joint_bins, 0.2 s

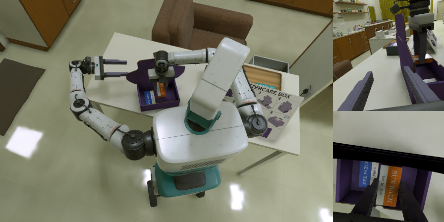R joints 101 -1 -102 80 -76 80 -102, 434 68 104, 0 0 -100, 0 -100 0, 44. L joints 72 45 -83 40 -17 93 -104, 561 246 161, 1 -98 -21, -100 -1 0, 70. Torso joints 389. Base. Camera -212 207 1165, 42 -12 -90, -18 -98 5

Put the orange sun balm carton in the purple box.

125 127 123 128 126 123 129 83 128 128 128 128 128 128 128 140 128 128 128 128
